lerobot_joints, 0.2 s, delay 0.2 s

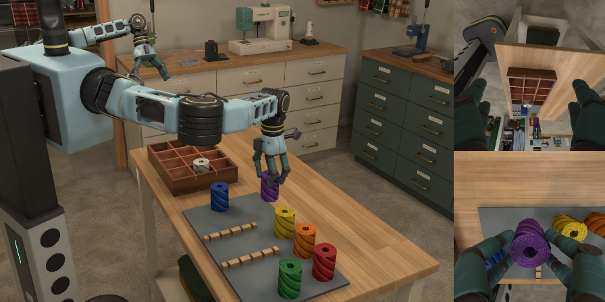R joints 57 96 -66 108 -90 81 -55, 376 -475 145, 0 0 -100, -38 -92 0, 39, tips 19 -27 131, 19 28 131, -19 27 131, -19 -27 131. L joints 88 49 -79 71 -65 95 8, 533 234 250, -14 -46 -88, 95 -30 0, 112, tips 19 66 131, 19 -66 131, -19 -66 131, -19 66 131. Torso joints 732. Base. Camera -504 -1116 748, 66 61 -44, 67 -74 0
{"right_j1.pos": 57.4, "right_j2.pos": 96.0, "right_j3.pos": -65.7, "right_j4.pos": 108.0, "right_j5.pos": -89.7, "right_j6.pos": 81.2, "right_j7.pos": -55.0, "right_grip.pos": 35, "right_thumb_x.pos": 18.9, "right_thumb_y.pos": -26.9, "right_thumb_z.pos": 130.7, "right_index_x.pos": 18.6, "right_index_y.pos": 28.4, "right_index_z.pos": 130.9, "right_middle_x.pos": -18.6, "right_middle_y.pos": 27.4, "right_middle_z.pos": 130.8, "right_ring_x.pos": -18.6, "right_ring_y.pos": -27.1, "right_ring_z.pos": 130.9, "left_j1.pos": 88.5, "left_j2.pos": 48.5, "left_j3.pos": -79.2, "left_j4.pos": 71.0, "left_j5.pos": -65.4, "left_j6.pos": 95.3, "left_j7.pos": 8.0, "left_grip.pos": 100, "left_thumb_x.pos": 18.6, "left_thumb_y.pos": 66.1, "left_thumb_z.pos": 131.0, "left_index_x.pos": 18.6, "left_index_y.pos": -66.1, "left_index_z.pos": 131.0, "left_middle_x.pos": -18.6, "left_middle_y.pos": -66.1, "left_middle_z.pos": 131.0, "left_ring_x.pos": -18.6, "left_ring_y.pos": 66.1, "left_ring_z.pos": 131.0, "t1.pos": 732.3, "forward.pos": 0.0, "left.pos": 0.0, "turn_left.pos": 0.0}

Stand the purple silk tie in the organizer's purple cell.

{"right_j1.pos": 59.6, "right_j2.pos": 93.7, "right_j3.pos": -61.6, "right_j4.pos": 114.5, "right_j5.pos": -89.4, "right_j6.pos": 87.4, "right_j7.pos": -46.3, "right_grip.pos": 22, "right_thumb_x.pos": 18.7, "right_thumb_y.pos": -17.0, "right_thumb_z.pos": 128.7, "right_index_x.pos": 18.6, "right_index_y.pos": 11.6, "right_index_z.pos": 126.9, "right_middle_x.pos": -18.6, "right_middle_y.pos": 11.6, "right_middle_z.pos": 126.9, "right_ring_x.pos": -18.6, "right_ring_y.pos": -11.3, "right_ring_z.pos": 126.9, "left_j1.pos": 88.5, "left_j2.pos": 48.5, "left_j3.pos": -79.3, "left_j4.pos": 70.9, "left_j5.pos": -65.4, "left_j6.pos": 95.3, "left_j7.pos": 8.0, "left_grip.pos": 100, "left_thumb_x.pos": 18.6, "left_thumb_y.pos": 66.1, "left_thumb_z.pos": 131.0, "left_index_x.pos": 18.6, "left_index_y.pos": -66.1, "left_index_z.pos": 131.0, "left_middle_x.pos": -18.6, "left_middle_y.pos": -66.1, "left_middle_z.pos": 131.0, "left_ring_x.pos": -18.6, "left_ring_y.pos": 66.1, "left_ring_z.pos": 131.0, "t1.pos": 732.2, "forward.pos": -0.1, "left.pos": 0.0, "turn_left.pos": 0.0}
